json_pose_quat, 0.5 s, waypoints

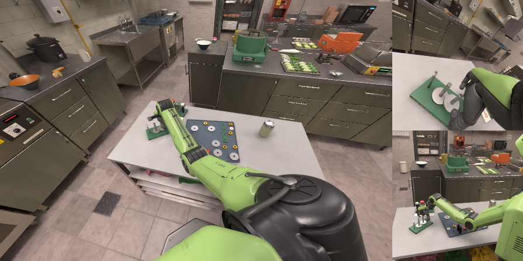R 708 -114 61, 0 3 -100, 100 5 0, 34, tips 15 13 110, 15 80 111, 6 44 74, -10 40 66. Head -28 49. Camera 119 -37 633, 58 -31 -75, -48 -88 0
{"arm": {"position": [0.708, -0.114, 0.061], "rotation": [0.012, -0.687, -0.726, -0.011], "gripper": 0.034, "thumb": [0.015, 0.013, 0.110], "index": [0.015, 0.080, 0.111], "middle": [0.006, 0.044, 0.074], "ring": [-0.010, 0.040, 0.066]}, "head": [-0.495, 0.847]}

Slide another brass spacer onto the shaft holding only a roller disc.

{"arm": {"position": [0.691, -0.174, 0.097], "rotation": [0.014, -0.747, -0.664, -0.018], "gripper": 0.022, "thumb": [0.017, 0.023, 0.106], "index": [0.016, 0.075, 0.108]}}
